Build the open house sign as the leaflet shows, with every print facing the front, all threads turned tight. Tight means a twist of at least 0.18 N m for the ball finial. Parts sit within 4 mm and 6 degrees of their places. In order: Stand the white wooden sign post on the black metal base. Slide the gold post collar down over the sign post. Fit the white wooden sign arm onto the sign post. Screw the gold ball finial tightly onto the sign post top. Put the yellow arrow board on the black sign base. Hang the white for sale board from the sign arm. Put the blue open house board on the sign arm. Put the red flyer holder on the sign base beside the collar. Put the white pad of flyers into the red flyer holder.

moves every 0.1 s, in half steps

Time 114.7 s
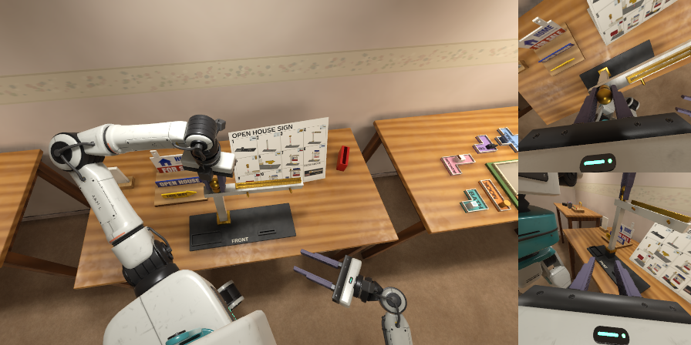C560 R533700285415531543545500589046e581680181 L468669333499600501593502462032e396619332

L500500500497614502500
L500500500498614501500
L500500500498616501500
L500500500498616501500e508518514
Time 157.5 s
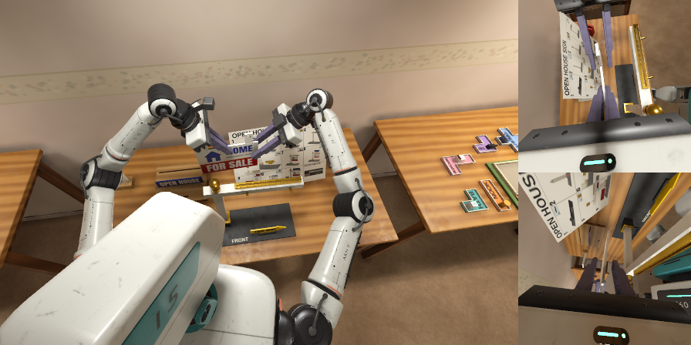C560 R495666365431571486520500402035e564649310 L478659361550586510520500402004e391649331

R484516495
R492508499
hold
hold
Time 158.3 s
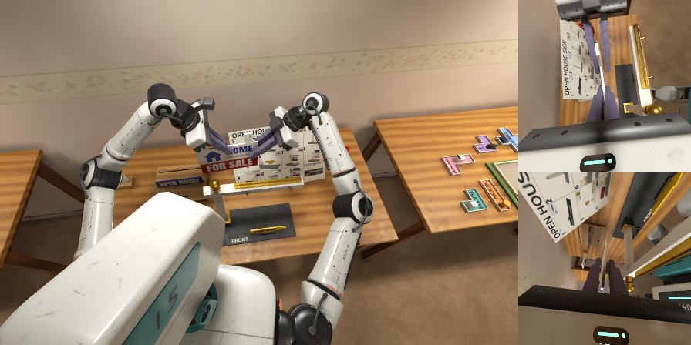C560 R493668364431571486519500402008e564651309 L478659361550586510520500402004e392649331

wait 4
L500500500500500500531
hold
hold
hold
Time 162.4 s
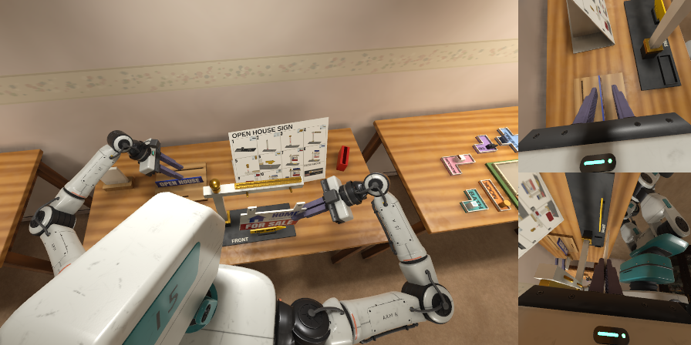C560 R529690317426567489514499401004e603665256 L423716373549587507515499401035e351674306

R498560530503500490500
R497534538502500493500e492512532
R496512544
R495500539
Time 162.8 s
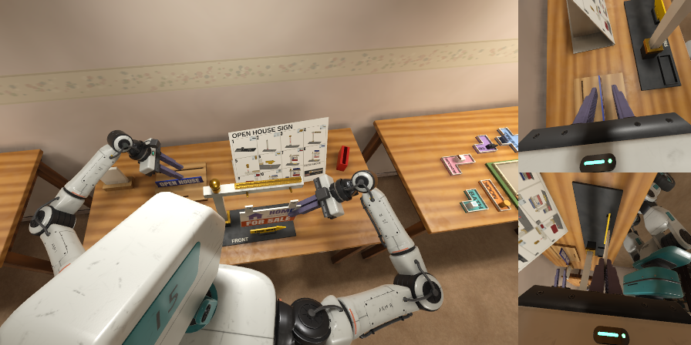C560 R528696324429570490514499401004e601667262 L423715373549587507515500401035e351674306

R495500529
R498500514
hold
R500498500
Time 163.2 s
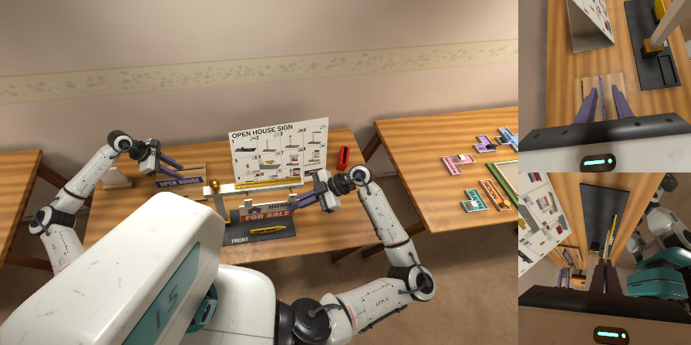C560 R528697328429570490514500401004e599668266 L423716373549587507515499401035e351674306

hold
hold
R500498503
R501498507
R500498510500502500500
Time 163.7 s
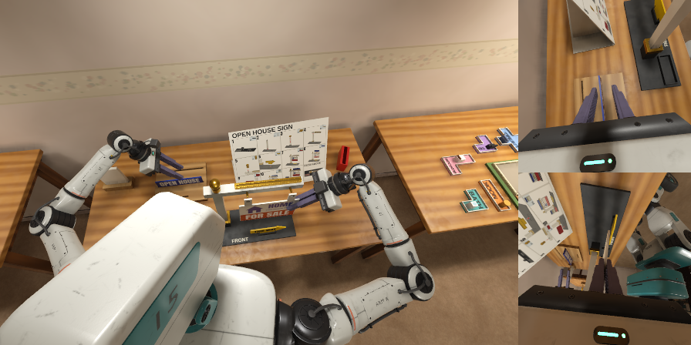C560 R527696328429570490514500401004e599668266 L423716373549587507515499401035e351674306

R499500511
R499500511
R499500511
R499502511
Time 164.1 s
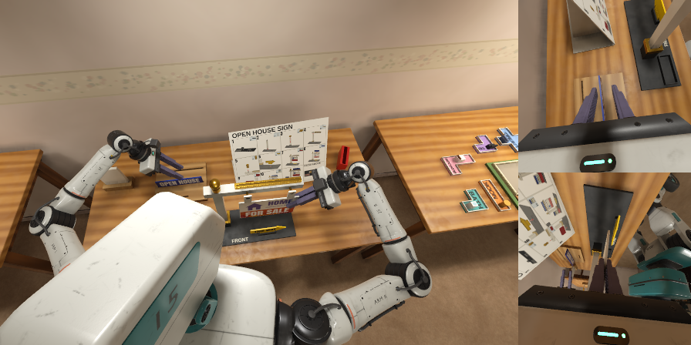C560 R527696331429570490513499401004e598669268 L423716373549587507515499401035e351674306

R499502511
R499502511
R499504511
R499504511
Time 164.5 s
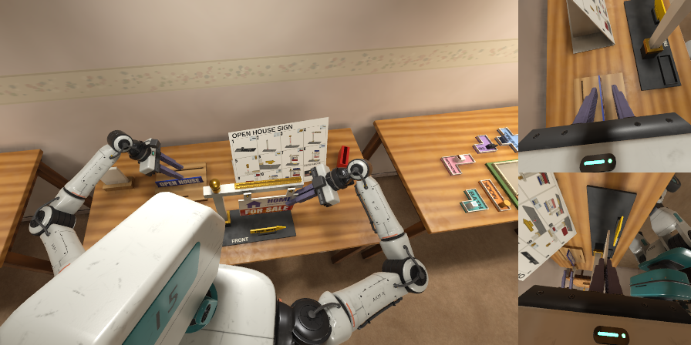C560 R527697333429570490513499401004e597669271 L423716373549587507515499401035e351674306

R499504511
R499504508
R499502508
R499502508
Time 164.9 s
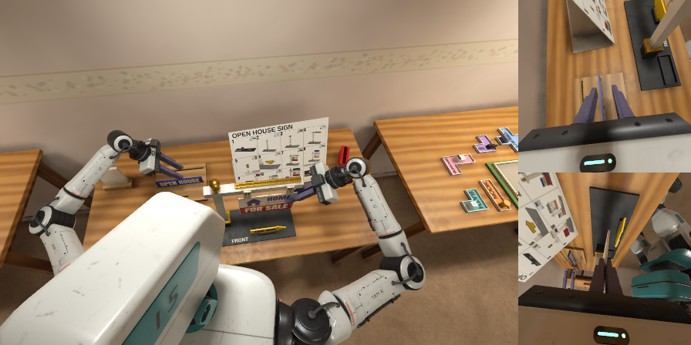C560 R527698335429570490513500401004e596670272 L423716373549587507515499401035e351674306

hold
hold
R500500500501500502517
hold
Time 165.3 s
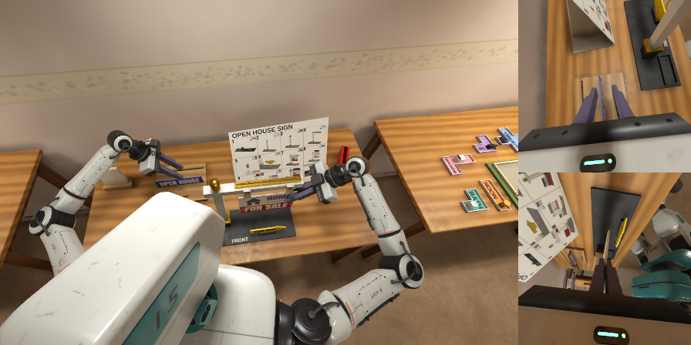C560 R527698336429570491513500401004e596670273 L423716373549587507515499401035e351674306

hold
hold
hold
hold
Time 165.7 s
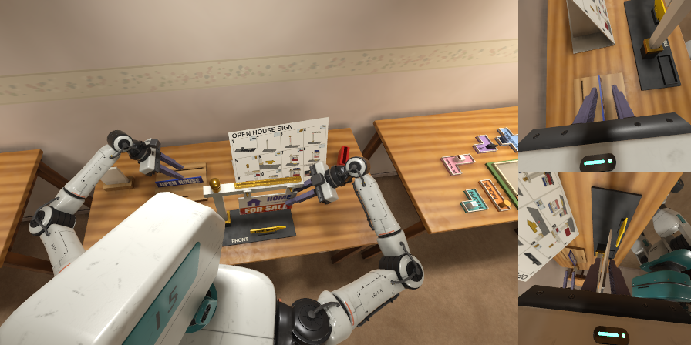C560 R526698336429570491513500401021e596670273 L423716373549587507515499401035e351674306

R511488501 L488508507
R525476503 L477516513
R539462505499502498500 L469528516500502497500
R552456508499506498500 L469538516
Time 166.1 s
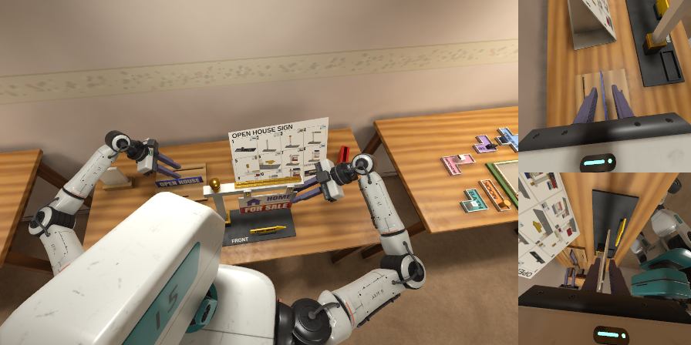C560 R531693337429570491513500401021e597668273 L419719375549587507515499401035e351675305

R570456512500518497500 L477548510
R589460514500532497500 L491552505
R607464518501548494500 L498544501
R616472519499558493500 L500530500
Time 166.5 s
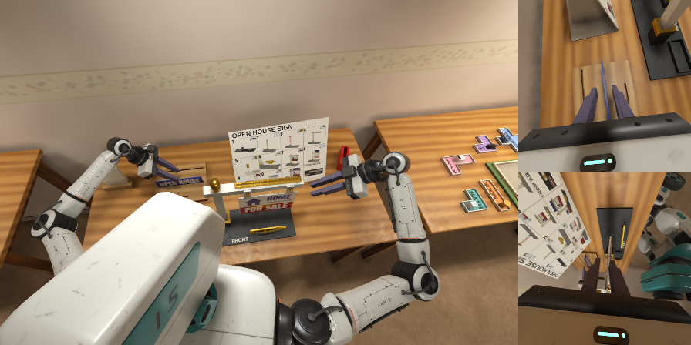C560 R550685340430572507489500401021e600663265 L416729376550586506514499401035e351678304

R617478521499562493500 L500514500
R616484522499564493500 L500504500
R611490523497564492500
R607496524494564492500
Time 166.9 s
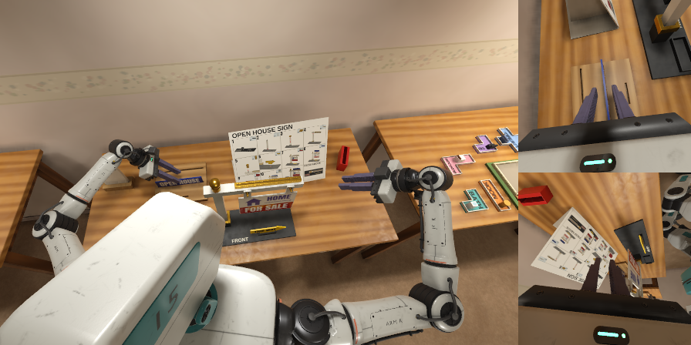C560 R575681345445575537445501417021e604658251 L416731376550586507514499401035e351678304

R600502529494564492500
R597508531492562493500
R592518530489562496500
R587528531490564497500
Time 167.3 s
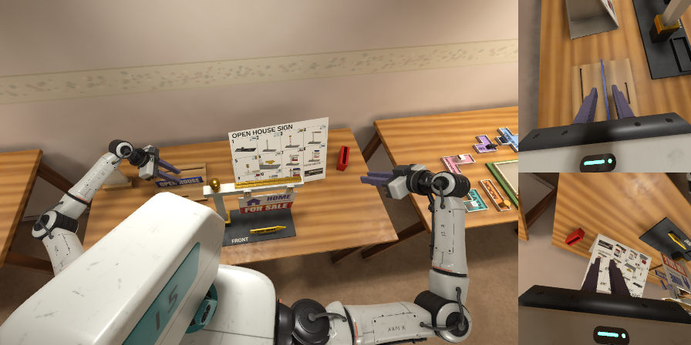C560 R597682351470580552413499451021e604657247 L416731376550586507514499401035e351678304

R583536532493564498500
R580544529496564498500
R579552527497564500500
R578556526499564498500
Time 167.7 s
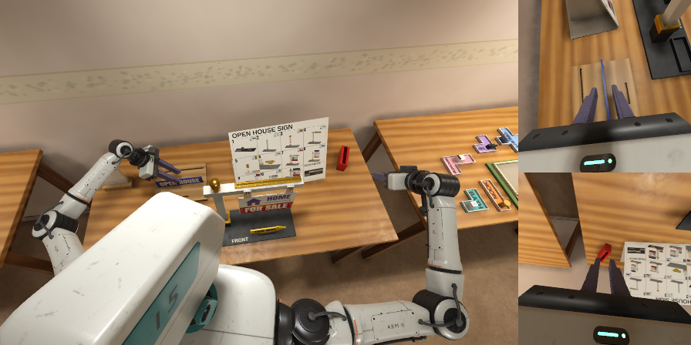C560 R615691358498582557400499498021e604658249 L416731376550586507514499401035e351678304

R578562523499564498500
R576564520502564499500e498510527
R570564519502562499500
R566558517500558497500
